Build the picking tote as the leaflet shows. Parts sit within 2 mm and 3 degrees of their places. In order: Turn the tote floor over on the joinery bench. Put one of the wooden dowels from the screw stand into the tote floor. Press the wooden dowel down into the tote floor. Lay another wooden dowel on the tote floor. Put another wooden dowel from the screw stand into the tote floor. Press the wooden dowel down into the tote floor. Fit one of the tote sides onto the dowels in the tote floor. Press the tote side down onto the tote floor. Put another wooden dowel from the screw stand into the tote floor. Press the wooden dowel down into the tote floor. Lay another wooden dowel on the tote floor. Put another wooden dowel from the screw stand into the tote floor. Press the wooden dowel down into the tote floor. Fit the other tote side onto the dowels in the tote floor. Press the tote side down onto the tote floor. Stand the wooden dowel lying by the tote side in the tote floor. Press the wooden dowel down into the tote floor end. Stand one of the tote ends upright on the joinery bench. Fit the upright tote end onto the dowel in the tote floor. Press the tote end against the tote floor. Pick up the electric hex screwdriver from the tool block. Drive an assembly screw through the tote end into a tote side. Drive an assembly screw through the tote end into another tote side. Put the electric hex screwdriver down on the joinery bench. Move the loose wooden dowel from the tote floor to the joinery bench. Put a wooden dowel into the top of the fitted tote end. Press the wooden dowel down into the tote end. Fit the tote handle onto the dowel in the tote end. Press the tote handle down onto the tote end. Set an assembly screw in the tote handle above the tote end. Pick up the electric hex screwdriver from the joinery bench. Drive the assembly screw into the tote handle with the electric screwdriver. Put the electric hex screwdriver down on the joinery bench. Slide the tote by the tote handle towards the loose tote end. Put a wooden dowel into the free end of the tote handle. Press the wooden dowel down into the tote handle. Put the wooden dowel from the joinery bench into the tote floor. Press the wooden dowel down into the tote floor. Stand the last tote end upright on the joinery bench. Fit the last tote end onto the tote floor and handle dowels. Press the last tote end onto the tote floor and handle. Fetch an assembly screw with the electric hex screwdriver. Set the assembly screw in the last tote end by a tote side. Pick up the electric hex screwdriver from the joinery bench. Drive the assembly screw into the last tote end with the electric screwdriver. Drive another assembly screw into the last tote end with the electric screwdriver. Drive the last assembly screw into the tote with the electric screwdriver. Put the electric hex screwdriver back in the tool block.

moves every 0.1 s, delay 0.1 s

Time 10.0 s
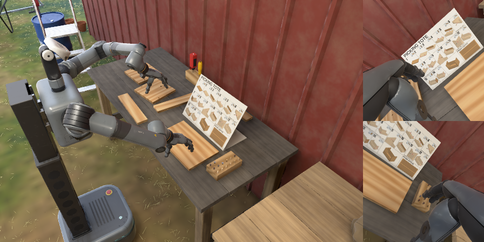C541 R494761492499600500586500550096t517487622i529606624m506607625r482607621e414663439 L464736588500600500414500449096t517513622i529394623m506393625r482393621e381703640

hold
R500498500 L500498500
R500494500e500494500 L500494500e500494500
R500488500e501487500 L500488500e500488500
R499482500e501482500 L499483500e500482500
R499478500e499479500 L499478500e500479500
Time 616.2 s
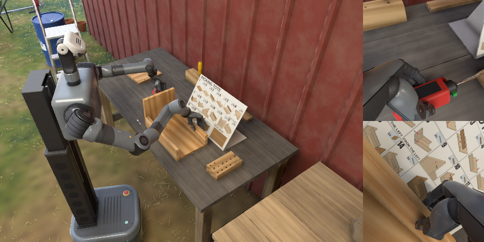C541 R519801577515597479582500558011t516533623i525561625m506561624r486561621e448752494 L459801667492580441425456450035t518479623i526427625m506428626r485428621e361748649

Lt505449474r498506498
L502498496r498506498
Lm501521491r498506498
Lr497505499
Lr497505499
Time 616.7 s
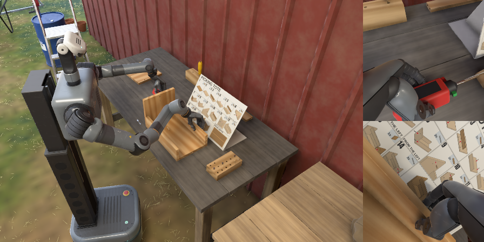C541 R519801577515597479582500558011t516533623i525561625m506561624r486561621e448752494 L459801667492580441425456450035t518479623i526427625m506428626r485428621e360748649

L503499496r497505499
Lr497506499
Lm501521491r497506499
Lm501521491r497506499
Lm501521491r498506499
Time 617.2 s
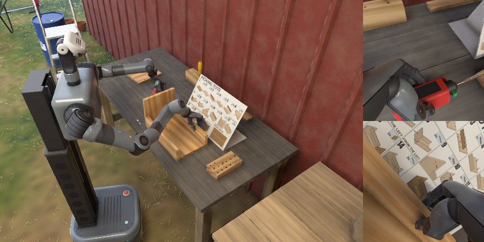C541 R519801577515597479582500558011t516533623i525561625m506561624r486561621e448752494 L459801667492580441425456450035t518479623i526427625m506428626r485428621e361748649

Lm501521491r498506499
Lm501521491r498506498
Lm501521491r498506498
Lm501521491r498506498
Lm501521491r497506499
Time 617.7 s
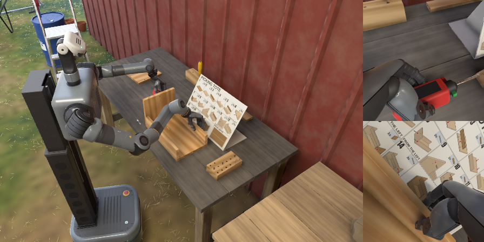C541 R519801577515597479582500558011t516533623i525561625m506561624r486561621e448752494 L459801667492580441425456450035t518479623i526427625m506428626r485428621e361748649

Lm501521491r497505499
Lm501521491r497506499
L503498496m501521491r497506499
L503498495m501521491r497506499
Rt511549468 L503498495m501521491r498506499
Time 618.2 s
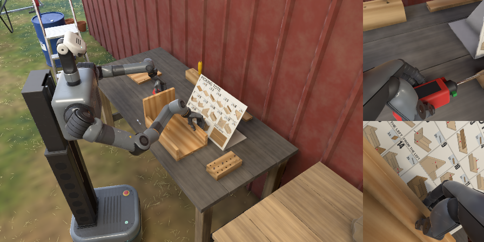C541 R519801577515597479582500558011t516533623i525561625m506561624r486561621e448752494 L459801667492580441425456450035t518479623i526427625m506428626r485428621e361748649

L503499495m501521491r498506499
Lm501521491r498506498
Lt505449475m501521491r498506498
L503498495m501521491r498506498
Lm501521491r497506499
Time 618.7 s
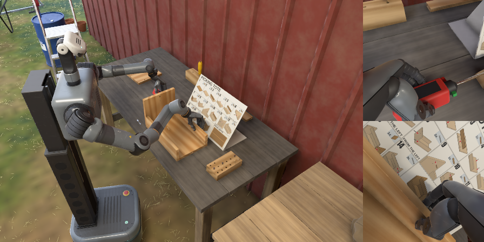C541 R520801577515597479582500558011t517533623i525561625m506561624r486561621e448752494 L459801666492580441425456450035t517479623i526427625m506428626r485428621e361748649

Lm501521491r497505499
L503499495m501521491r497505499
Lr497506499
L504498495r497506499
Lm501522491r497506499
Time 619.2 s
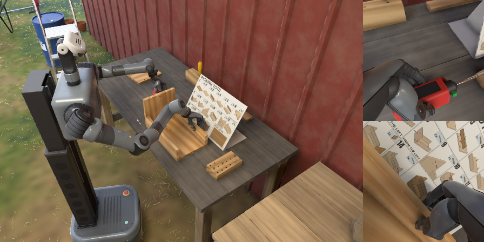C541 R520801577515597479582500558011t517533623i525561625m506561624r486561621e448752494 L459801666492580441426456450035t517478623i526427625m506428626r485428621e361748649

Lm501522491r497506499
Lm501522491r497506499
Lm501522491r498506498
L503499495m501522491r498506498
Lm501522491r498506499
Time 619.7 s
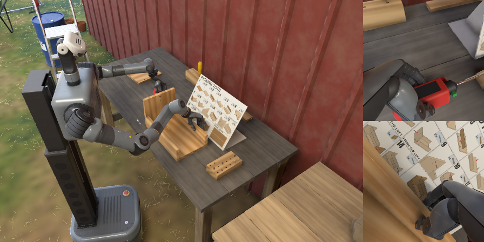C541 R520801577515597479582500558011t517533623i525561625m506561624r486561621e448752494 L460801666492580441426456450035t517478623i526427625m506428626r485428621e361748649

Lm501522491r497506499
L503498495m501522491r497506499
Lm501522491r497506499
L503498495m501522491r497506499
Lm501522491r498506499
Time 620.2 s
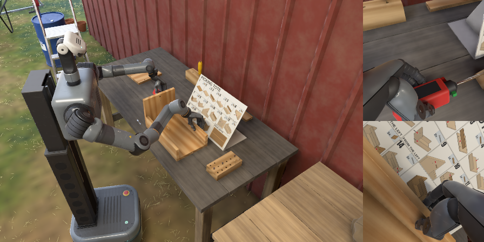C541 R520801577515597479582500558011t517533623i525561625m506561624r486561621e448752494 L460801666492580441426455450035t517478623i526427625m506428626r485428621e361748649

L504499495m501522491r498506498
Lm501522491r498506498
L503498494m501522491r498506498
Lm501522491r497506499
Lm501522491r497506499
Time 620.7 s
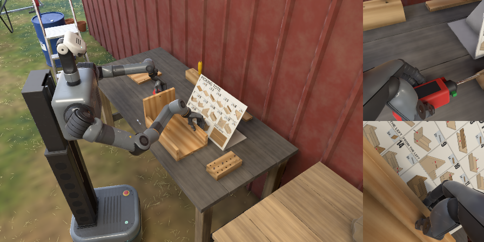C541 R520801577515596478582500558011t517533623i525561625m506561624r486561621e448752494 L460801666492580441426455450035t517478623i526427625m506428626r485428621e361748649

Lt505450475m501522491r497506499
Lm501522491r497506499
L504499495r497506499
Lr497506499
L504498495501501497500r498506498
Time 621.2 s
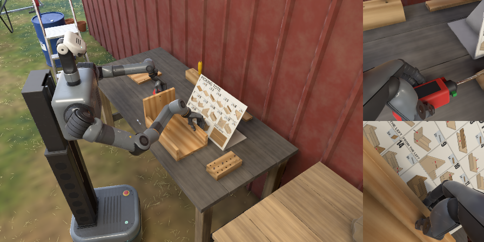C541 R520801577515596478582500558011t517533623i525561625m506561624r486561621e448752494 L460802666492580441426455450035t517478623i526427625m506427626r485427621e361748649

Lr498506498
Lr498506498
Lr497506499
L503498495r497506499
Lr497506499
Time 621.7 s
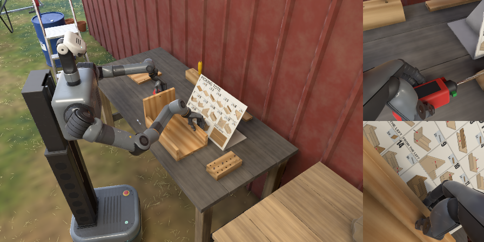C541 R520801577515596478582500558011t517533623i525561625m506561624r486561621e448752494 L460801666491580441426455450035t517478623i526427625m506427626r485427621e361748649

Lr497506499
Lr497506499
Li497533487r497506499
Lr498506498
Lt505450476r498506498
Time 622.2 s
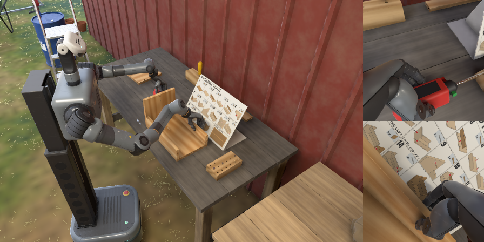C541 R520801577515596478582500558011t517533623i525561625m506561624r486561621e448752494 L460801665491580441426455450035t517478623i526427625m506427626r485427621e361748649

Lr498506498
Lr497506499
Lr497506499
Lr497506499
Lr497506499
